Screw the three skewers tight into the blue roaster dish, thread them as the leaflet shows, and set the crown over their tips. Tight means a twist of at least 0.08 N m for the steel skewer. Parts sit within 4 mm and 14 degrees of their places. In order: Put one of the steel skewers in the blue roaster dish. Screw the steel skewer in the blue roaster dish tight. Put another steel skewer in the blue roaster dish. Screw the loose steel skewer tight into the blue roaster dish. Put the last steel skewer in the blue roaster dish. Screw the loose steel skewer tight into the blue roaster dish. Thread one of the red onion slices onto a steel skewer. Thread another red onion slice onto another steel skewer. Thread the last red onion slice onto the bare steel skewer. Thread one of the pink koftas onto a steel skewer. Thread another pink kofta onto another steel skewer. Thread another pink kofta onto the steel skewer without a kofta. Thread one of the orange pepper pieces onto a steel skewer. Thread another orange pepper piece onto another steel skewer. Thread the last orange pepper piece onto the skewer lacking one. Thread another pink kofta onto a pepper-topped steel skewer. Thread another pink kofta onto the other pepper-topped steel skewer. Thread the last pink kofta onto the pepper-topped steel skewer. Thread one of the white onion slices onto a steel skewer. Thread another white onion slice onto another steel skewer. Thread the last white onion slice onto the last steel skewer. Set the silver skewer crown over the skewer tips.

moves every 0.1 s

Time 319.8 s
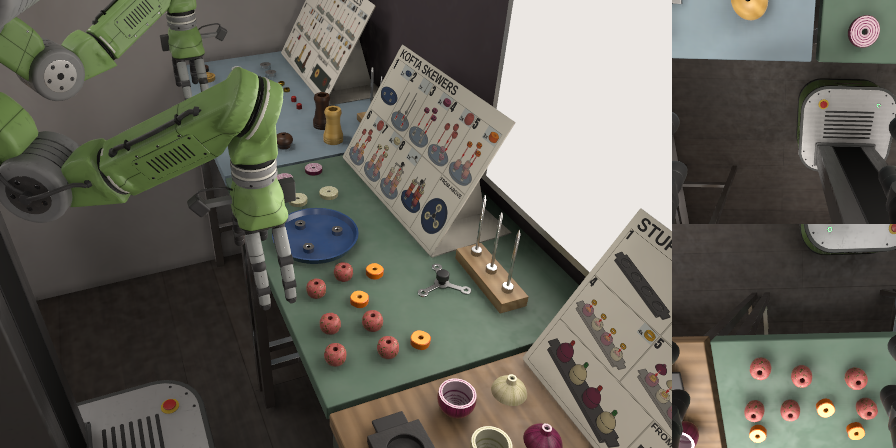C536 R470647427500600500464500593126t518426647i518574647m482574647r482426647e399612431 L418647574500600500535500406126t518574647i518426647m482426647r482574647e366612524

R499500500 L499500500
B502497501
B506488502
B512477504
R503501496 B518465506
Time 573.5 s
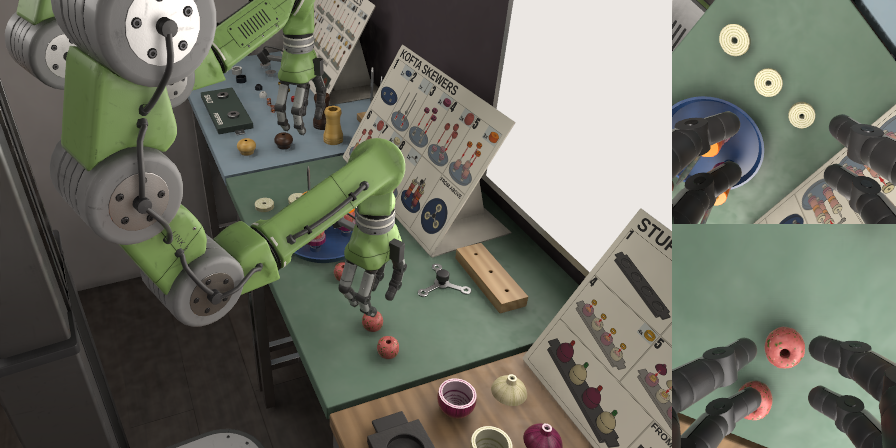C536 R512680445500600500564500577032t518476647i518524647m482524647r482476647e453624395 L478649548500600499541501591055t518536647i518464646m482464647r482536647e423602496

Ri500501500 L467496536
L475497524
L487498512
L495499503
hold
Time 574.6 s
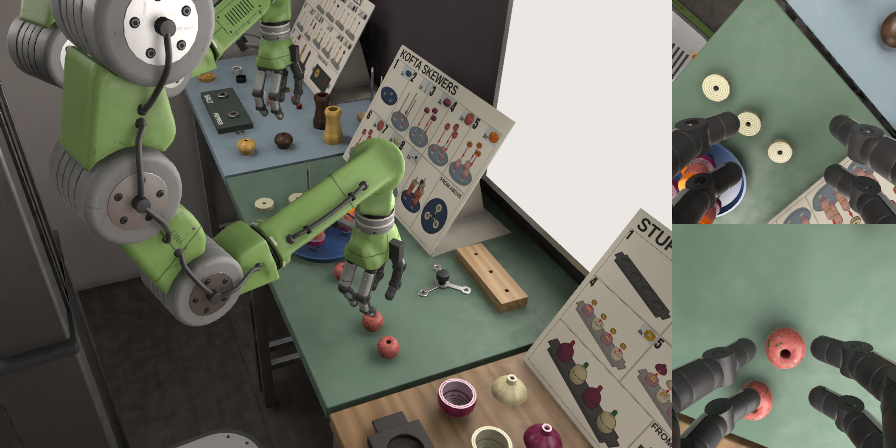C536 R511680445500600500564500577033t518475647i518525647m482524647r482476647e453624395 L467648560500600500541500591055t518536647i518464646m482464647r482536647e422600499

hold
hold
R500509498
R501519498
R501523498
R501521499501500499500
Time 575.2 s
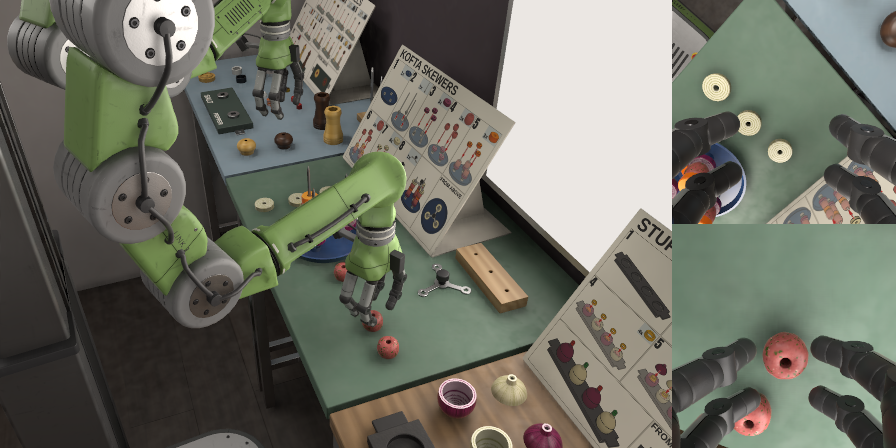C536 R512686445500600499564501577033t518475647i518525647m482524647r482476647e453625395 L467648560500600500541500591055t518536647i518464646m482464647r482536647e422600499

R500517499
R499513499
R499507499
hold
hold
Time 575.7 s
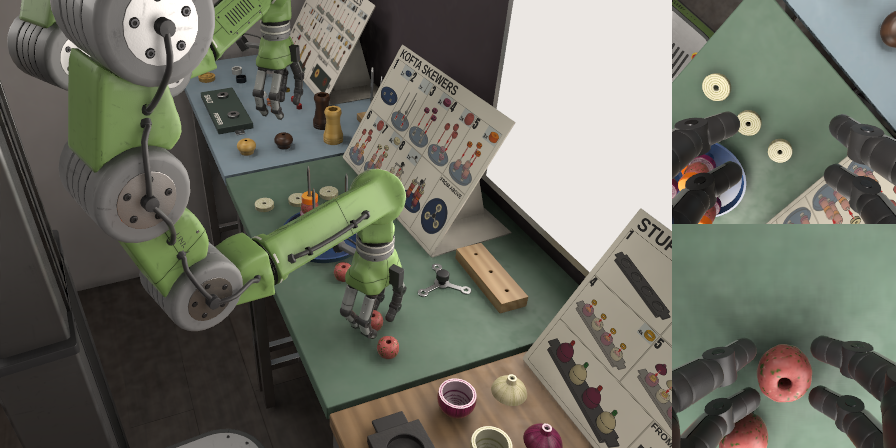C536 R512692445500600500564500577033t518475647i518525647m482524647r482476647e453626395 L467648560500600500541500591055t518536647i518464646m482464647r482536647e422600499

hold
Rt500506500i500493500m500494500r500506500
R500499500t500512500i500488500m500489500r500511500
Rt500504499i500494499m500494499r500505499
Rt500502500m500498500r500502500
R499500499t500503500i500496500m500496500r500504500
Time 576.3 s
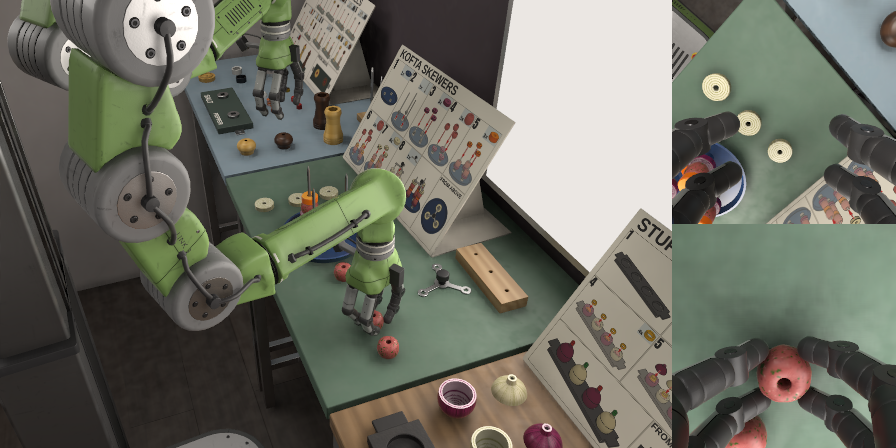C536 R512692445501600500564499577017t518483646i518517647m482517647r482483646e453626395 L467648560500600500541500591055t518536647i518464646m482464647r482536647e422600499

Rt500504499i500495499m500496499r500504499
Rt500507498i500490497m500490497r500510497
Rt500501500i500499500m500499500r500501500
Rt500504499i500496499m500495499r500504499
Rt500507498i500492497m500491497r500509497
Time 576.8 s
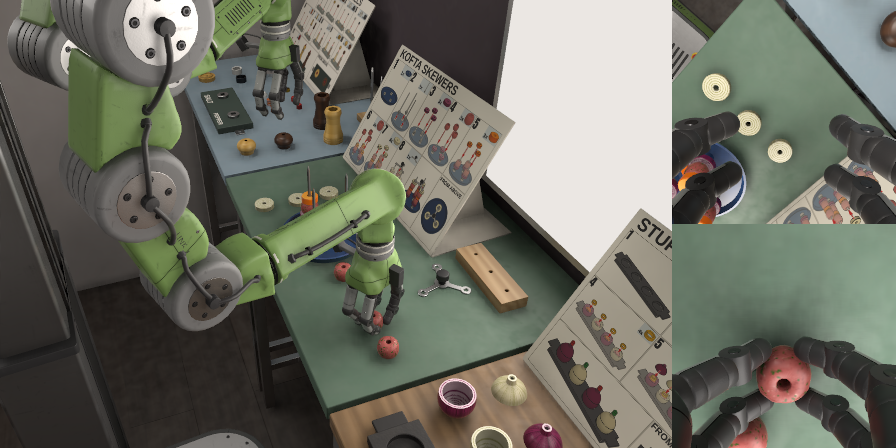C536 R512692445501600500564499577013t518485647i518514647m482514647r482485646e453626395 L467648560500600500541500591055t518536647i518464646m482464647r482536647e422600499

Rt500510496i500487495m500486495r500513495
Ri500487495
hold
Rm500488495
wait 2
R499486500
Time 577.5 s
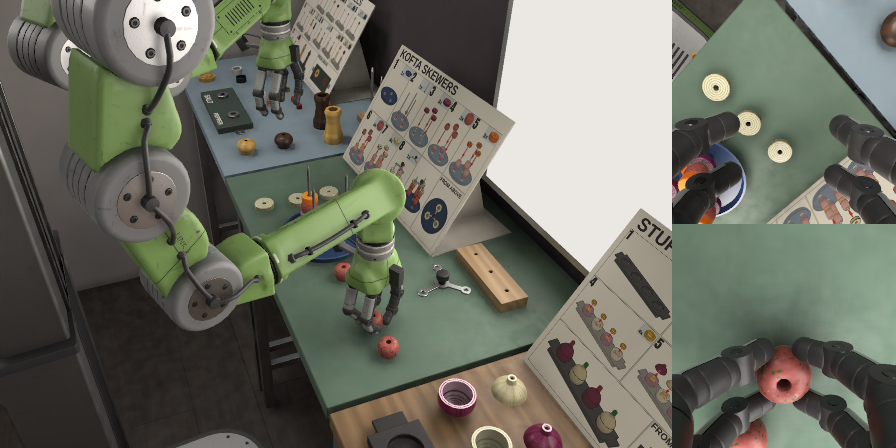C536 R512692445500600500564500577010t519487646i518513646m482513646r482487646e453626395 L467648560500600500541500591055t518536647i518464646m482464647r482536647e422600499

R498473503
R494465514500497500500
R488463526500494500500
R484463538500491500500
R482466545500490501500
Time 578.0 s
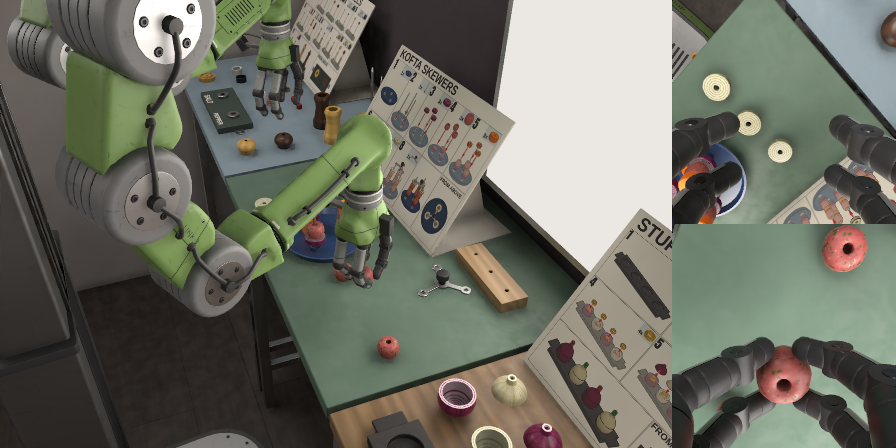C536 R507674457501600500556499583010t519487646i518513646m482513646r482487646e456624398 L467648560500600500541500591055t518536647i518464646m482464647r482536647e422600499

R481468548500489501500
R480467549500489501500
R480467548500489501500
R480467548500489501500
R479469549500489500500 L499499498
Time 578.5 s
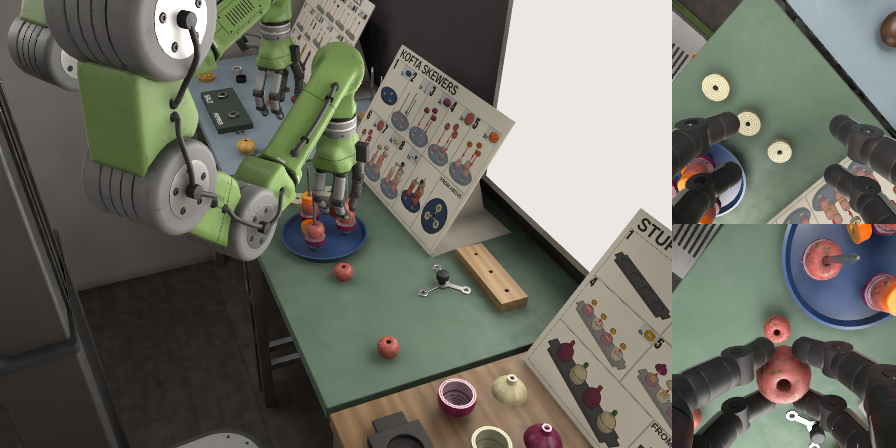C536 R497657483500600499539500592010t519487646i518513646m482513646r482487646e463617415 L467648560500600500541500591055t518536647i518464646m482464647r482536647e422600499

R478472550501489500500e506477539
R478478551501489501500
R478484552501490501500
R480492548501490500500
R482499542501491500500
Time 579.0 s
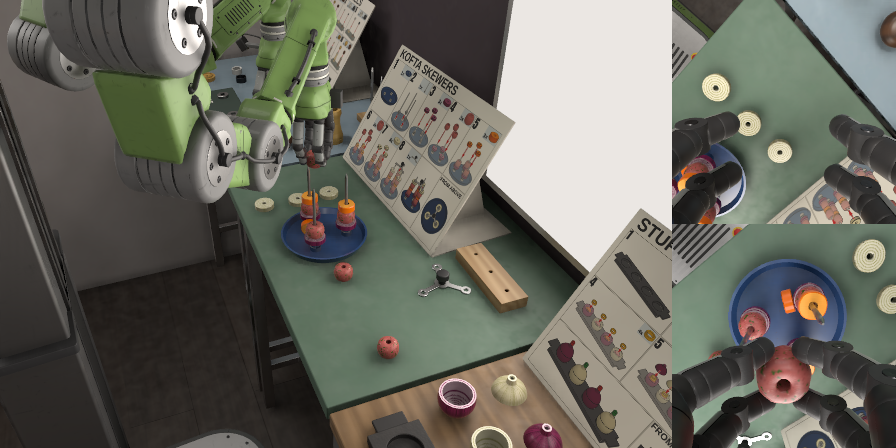C536 R487649508500600499522501597010t519487646i518513646m482513646r482487646e465607437 L467648560500600500541500591055t518536647i518464646m482464647r482536647e422600499

R487506529501494500500
R493510516
R497508505
hold
hold
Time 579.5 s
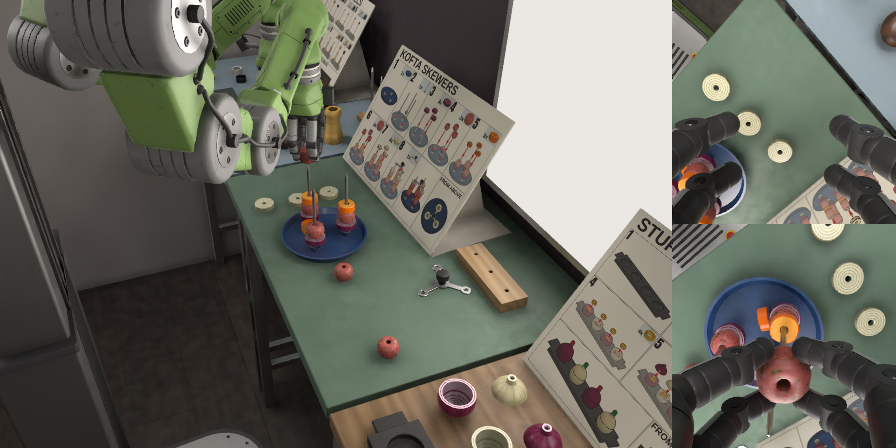C536 R483652517500600499517501599010t519487646i518513646m482513646r482487646e464605444 L467648560500600500541500591055t518536647i518464646m482464647r482536647e422600499

hold
hold
hold
R500500498
hold
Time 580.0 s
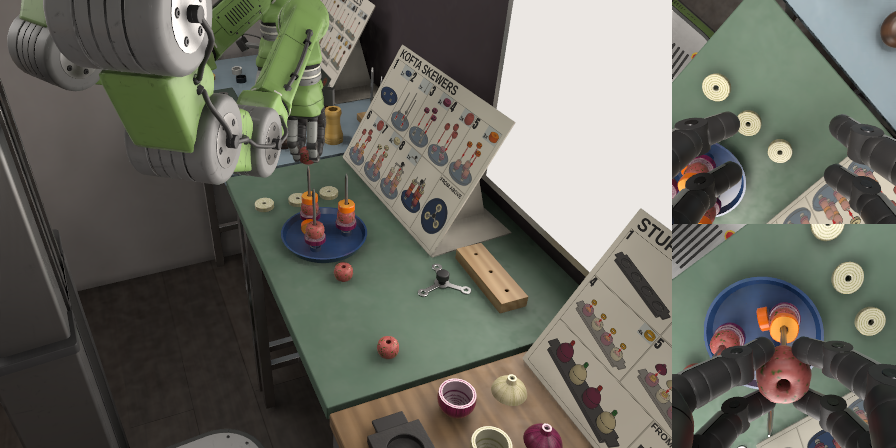C536 R483652517500600500517500599010t519487646i518513646m482513646r482487646e464605443 L467648560500600500541500591055t518536647i518464646m482464647r482536647e422600499

hold
hold
R500504499
R500509499501500501500
R500511499
R500512499
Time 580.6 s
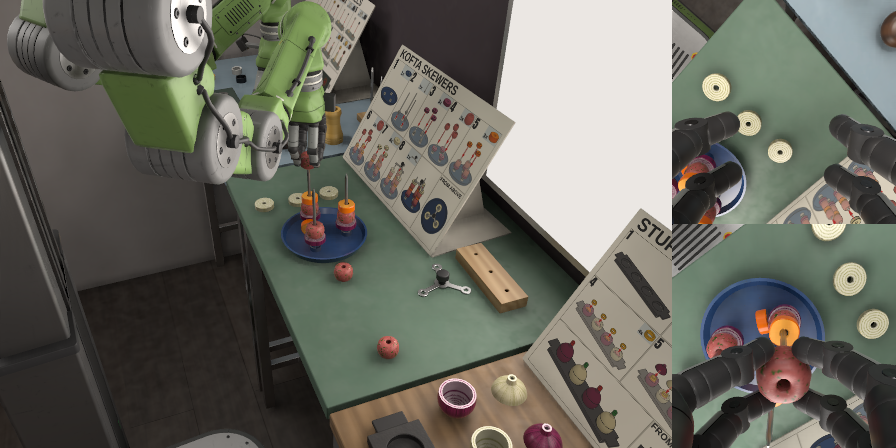C536 R483655517499600500517500599010t519487646i518513646m482513646r482487646e464607443 L467648560500600500541500591055t518536647i518464646m482464647r482536647e422600499

R500516499
R499520499
R499524498
R499527498
R500523498
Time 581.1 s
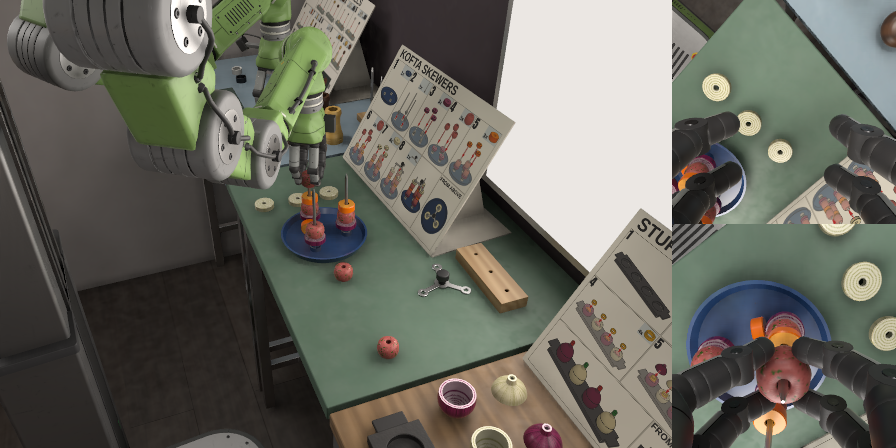C536 R483667517499600500517500599010t519487646i518513646m482513646r482487646e464609442 L467648560500600500541500591055t518536647i518464646m482464647r482536647e422600499

R500516499
R500508499
hold
hold
hold
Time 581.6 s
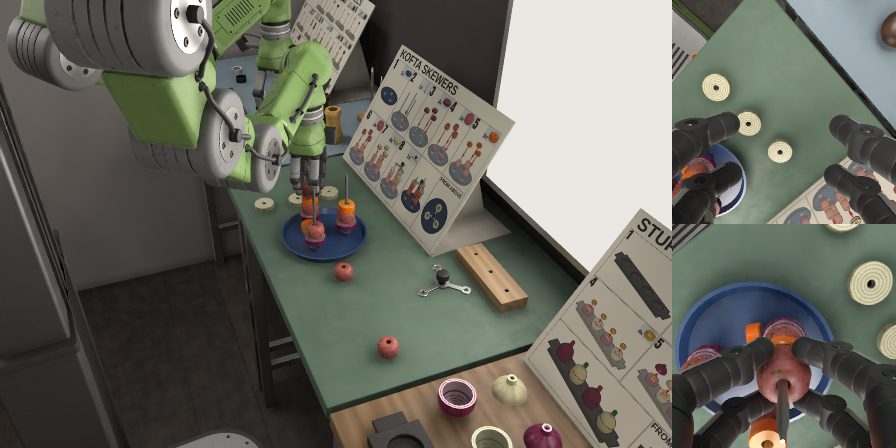C536 R483672517499600501517500599010t519487646i518513646m482513646r482487646e464610442 L467648560500600500541500591055t518536647i518464646m482464647r482536647e422600499

Rt499508497i501489496m501488495r501512495
Ri501489496m501488495r501512495
Rt500504499i501494498m501494498r501506498 Lt500494500i500505500m500506500r500494500
Rt501500500i500499500m500499500r500500501 Lt500489500i500511500m500511500r500489500
Rt500499500i500501500m500501500r500499500 Lt500497499i500505499m500505499r500495499
Rt500499500i500502500m500502500r500499500 Lt500499500i500501500m500501500r500499500
Rt500498499i500502499m500502499r500498499 Lt500497500i500503500m500504500r500497500
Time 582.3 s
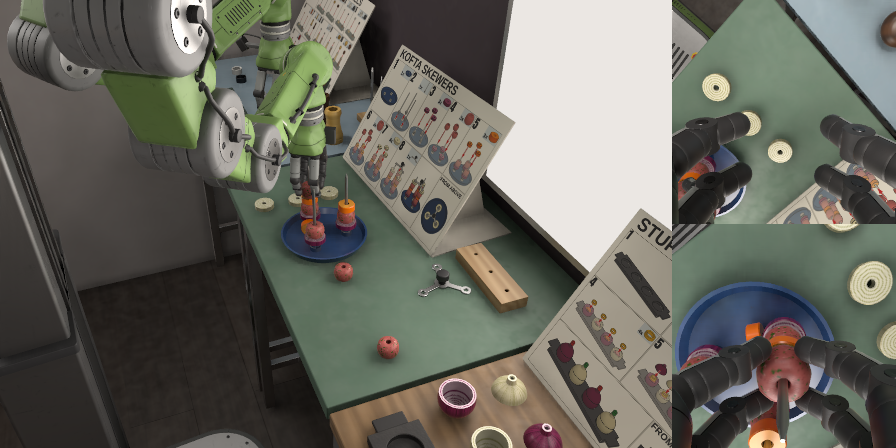C536 R483672517499600501517500599014t519485647i518515646m482515647r482485647e464610441 L467648560500600500541500591044t518530646i518470646m482470646r482530646e422600499

Rt500497500i500503500m500503500r500497500 Lt500497500i500503500m500504500r500496500
Rt499490500i500509500m500510500r500490500 Lt500494499i500509499m500510498r500491498
Ri500511500m500510500r500490500 Lt500498500i500503500m500502500r500497500
Ri500508500m500508500r500493500 Lt500498500i500502500m500503500r500497500
Lt500494499i500506499m500507499r500494499
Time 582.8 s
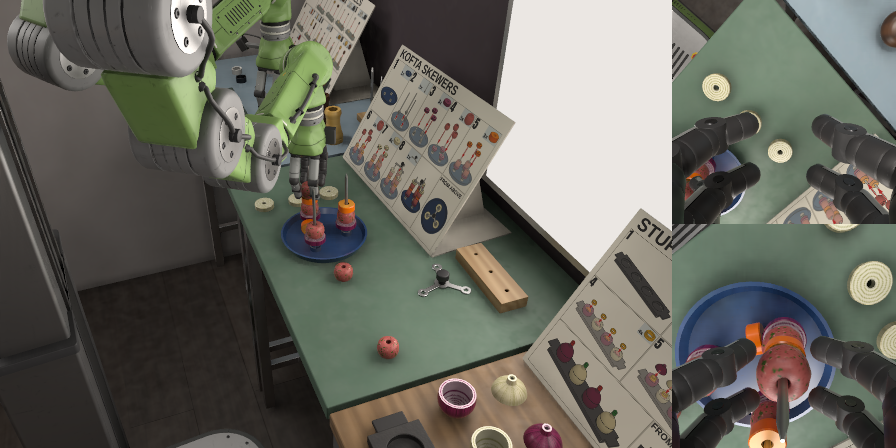C536 R483672517499600501517500599033t518475647i518525646m482524646r482475646e464610441 L467648560500600500541500591032t518525646i518476646m482477646r482524646e422600499

Lt500500501i500499501m500499501r500501501
hold
R499492499 Lt500503501m500495501
R499479499
R499476499 Lr500501500
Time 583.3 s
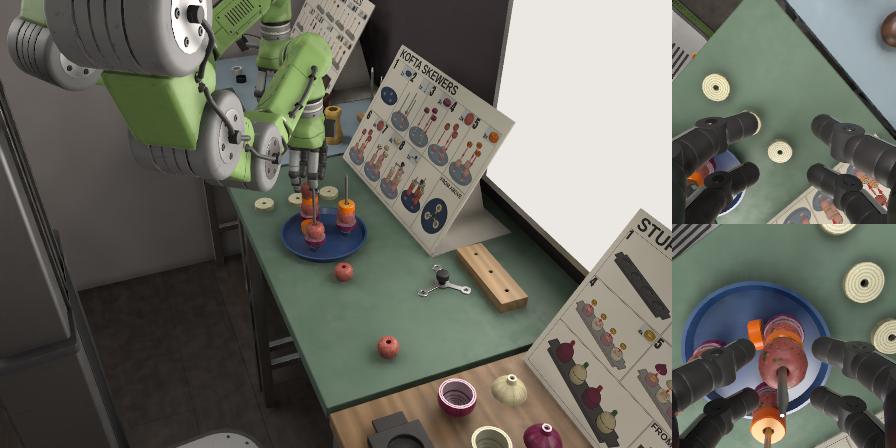C536 R483667517499600501517499599034t518475647i518525646m482525646r482475646e464610441 L467648560500600500541500591033t518524647i518476647m482476647r482524647e422600499

R500486498 Le501505502
Le502509503
R500488497e501497502 L502501493
R502467494e501489500 L506505482500501500500
R507461480 L510506472500502500500
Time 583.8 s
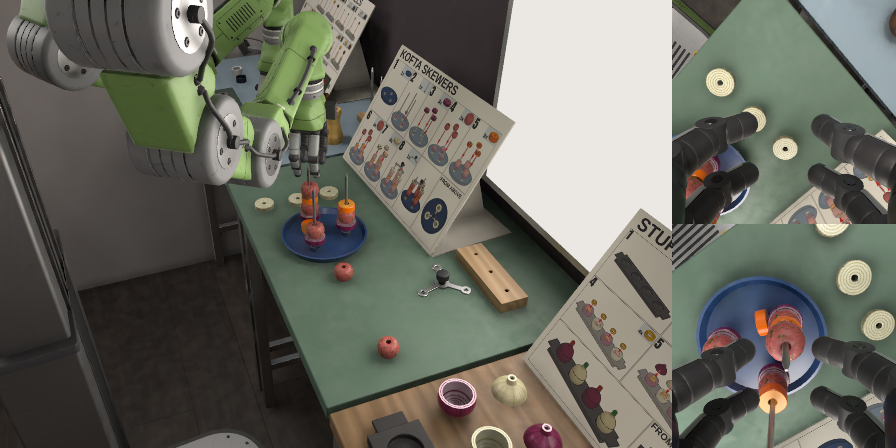C536 R484656515500600501517499599034t518475647i518526646m482525646r482475646e464608441 L469650555500600500542500591033t518524647i518475647m482476647r482525647e421602497

R514476459 L512505465500503500500
R520491446 L513501462500503500500
R523502441 L514500461500503500500
R523509441 L514500462500503500500
R522515442498500499500 L514500463500503500500
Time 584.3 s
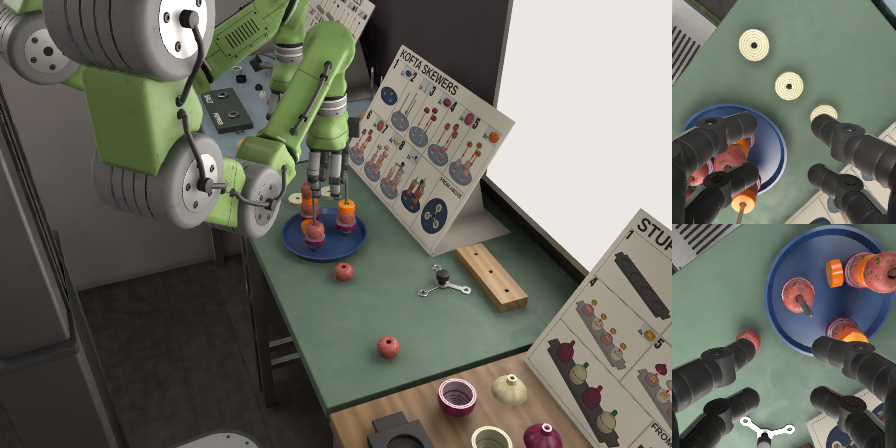C536 R495654488499600502517498599034t518475647i518526646m482525646r482475646e464614422 L476650536500600501547500588033t518524647i518475647m482476647r482525647e418604489

R522519444 L513500464
R521522445 L513500464499502500500
R521524445 L513499464499503500500
R521525444 L514499463499503499500
R521524445 L514499463499503499500
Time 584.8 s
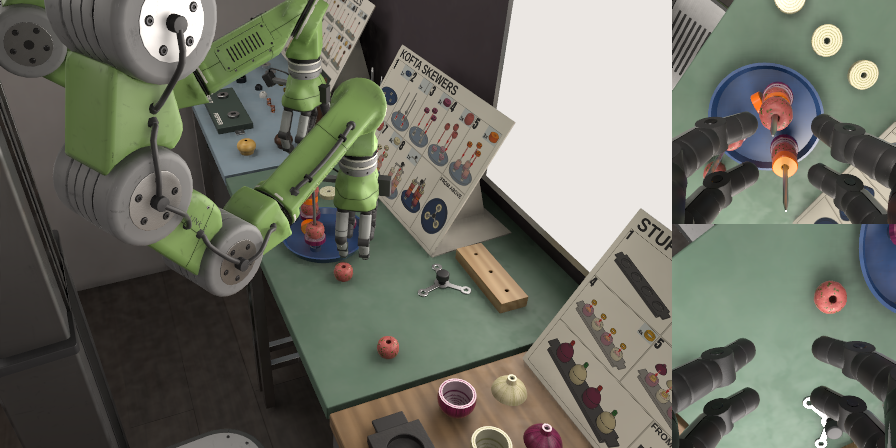C536 R506666459500600501517499599034t518475647i518526646m482525646r482475646e459620403 L484650517500600500551500586033t518524647i518475647m482476647r482525647e416606486

R521525445 L513500463
R520525446 L513499464500502500500
R520524448 L513500464500503500500
R517520454499499499500 L513500463499503500500
R513516464 L513500463499502500500
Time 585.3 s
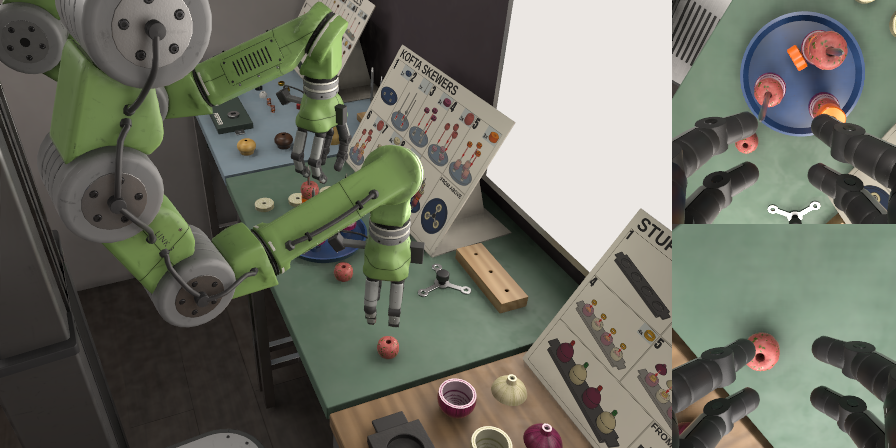C536 R516677435499600501517499599034t518475647i518526646m482525646r482475646e452623394 L490651500499600501555500584033t518524647i518475647m482476647r482525647e418607485

R508510478 L513502464499502499500
R503504490 L513506465499503499500
L512512467499504500500
L510519471500504500500
R499500500 L508526477499503499500
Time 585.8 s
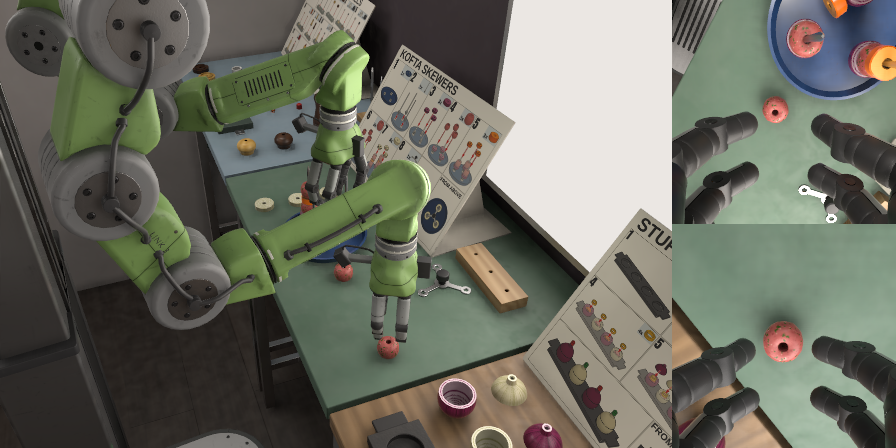C536 R518679430500600500516500599034t518475647i518526646m482525646r482475646e451623393 L497656482499600501559500581033t518524647i518475647m482476647r482525647e423610483

L505531483499503499500
L502536489499503499500
L500538495500503499500
L499536499500502499500
L499531501499502499500
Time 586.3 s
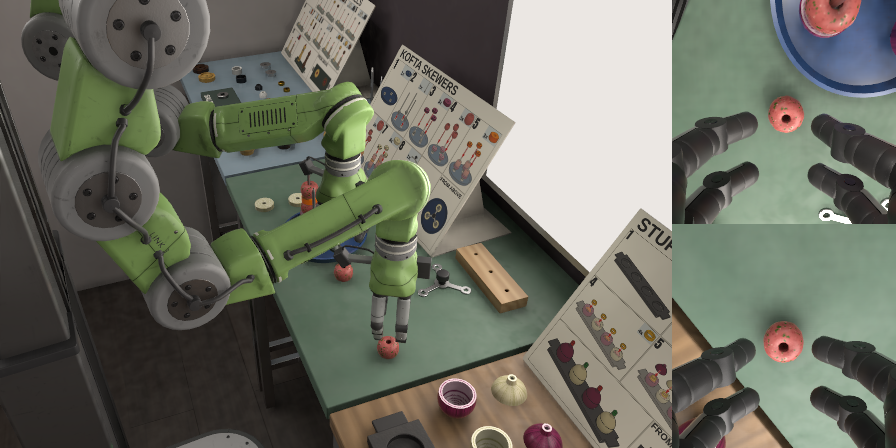C536 R518680430500600500516500599034t518475647i518526646m482525646r482475646e451623393 L499676477499600501563500577033t518524647i518475647m482476647r482525647e423617482

L499523501
hold
L499502501
hold
hold
hold
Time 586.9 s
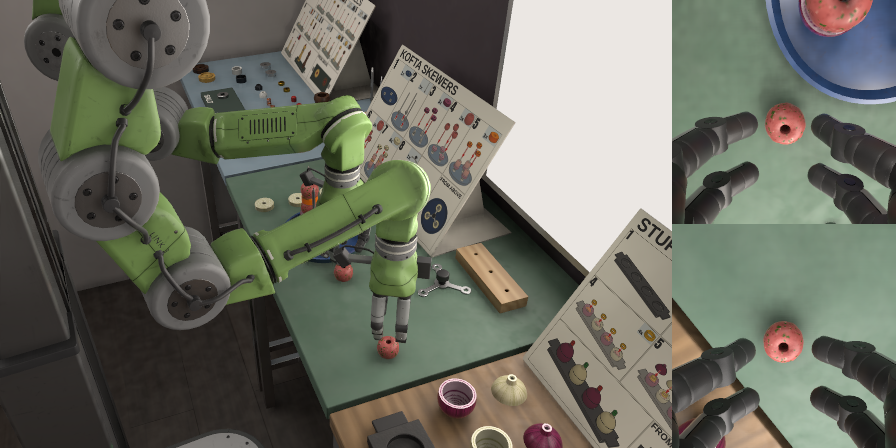C536 R518680430500600500516500599034t518475647i518526646m482525646r482475646e451623393 L499680477500600500564500577033t518524647i518475647m482476647r482525647e423618482

hold
R499499501
hold
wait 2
L499510500501500500500
L500520500
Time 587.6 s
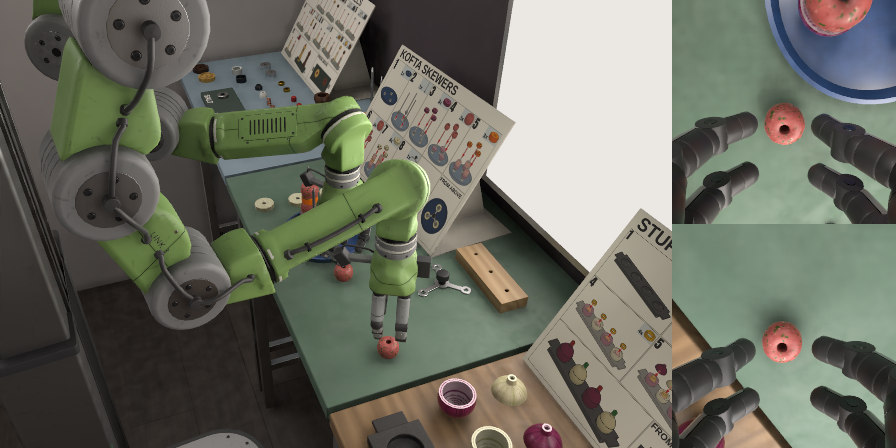C536 R518679430500600500516500599034t518475647i518526646m482525646r482475646e451623393 L499681477500600500564500577033t518524647i518475647m482476647r482525647e423619482

L500523500
L500520500
L500516500
L499513500
L499507500
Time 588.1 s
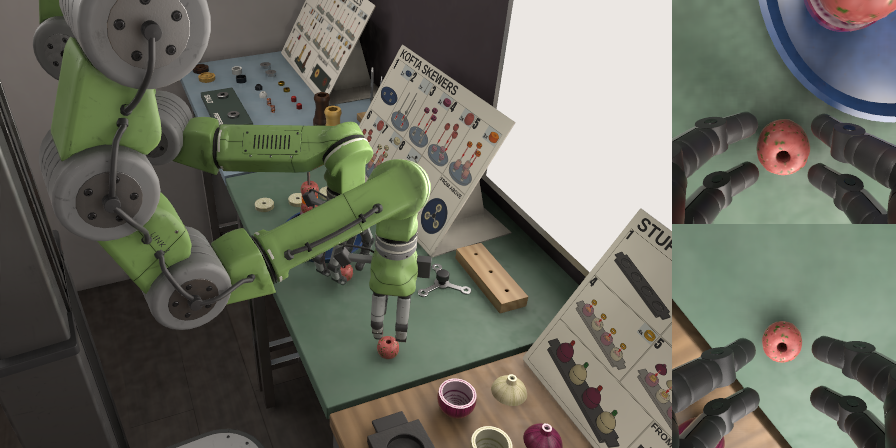C536 R519679430500600500516500599034t518475647i518526646m482525646r482475646e451623393 L500692477499600501564500577033t518524647i518475647m482476647r482525647e424621482

hold
hold
Lt500497500i500503500m500503500r500497500
L499500499t500491500i500509500m500509500r500491500
Lt500496500i500503500m500503500r500497500
Lt500495498i500508498m500508498r500492498
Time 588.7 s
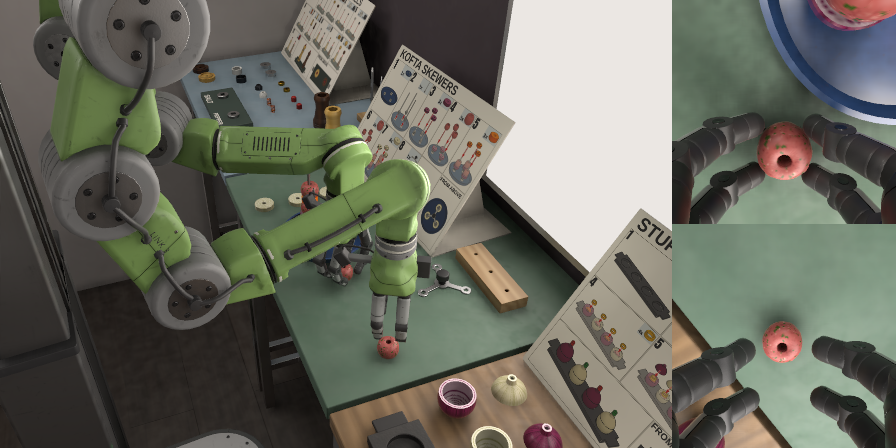C536 R518679430500600500516500599034t518475647i518526646m482525646r482475646e451623393 L500692477500600501564500577021t518518647i518481647m482481647r482519647e424621482

Lt500498500i500502500m500502500r500497500
Lt500495500i500505500m500505500r500495500
Lt500497501r500497501
Lt500499500i500501500m500501500r500499500
Lt500497499i500505498m500506498r500495498
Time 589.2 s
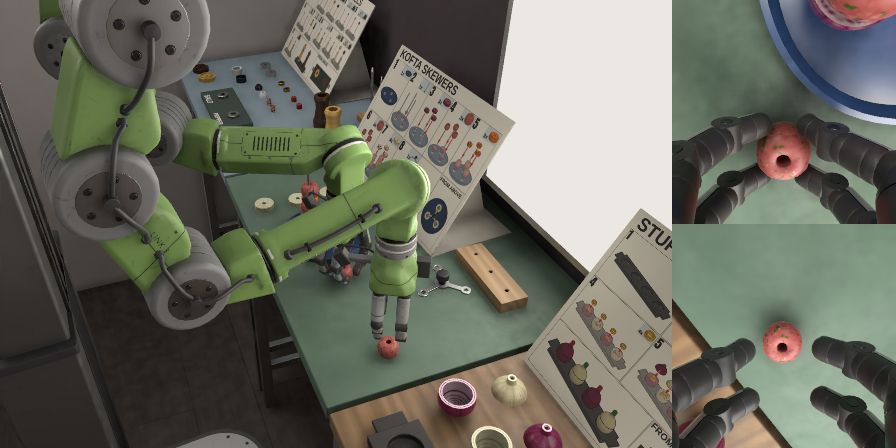C536 R518679430500600500516500599034t518475647i518526646m482525646r482475646e451623393 L500692477500600501564500577015t518515647i518484647m482484647r482515647e424621482

Lt500494497i500510496m500510496r500490496
Lt500492496i500512495m500512495r500488495
L499499500t500495497i500506497m500507497r500493497
Lt500496498i500505498r500495498
hold
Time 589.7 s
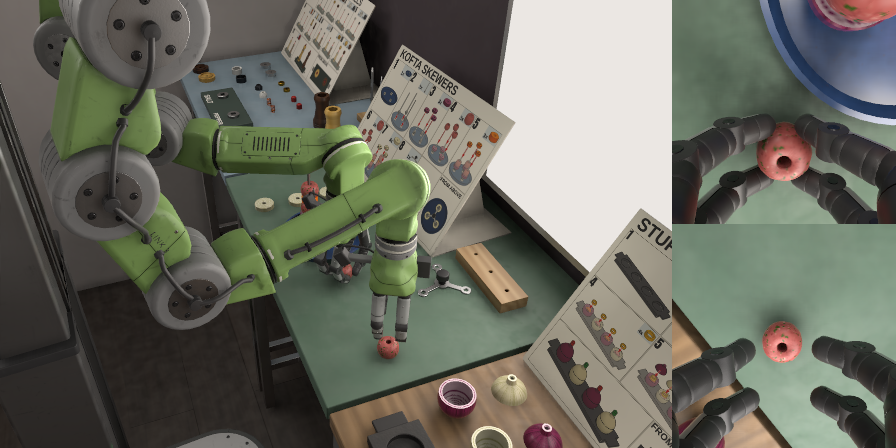C536 R518679430500600500516500599034t518475647i518526646m482525646r482475646e451623393 L500692477500600501564500577011t519514645i518487645m482487646r482513645e423621482

Lm500506498
hold
hold
L499486501
L499471503
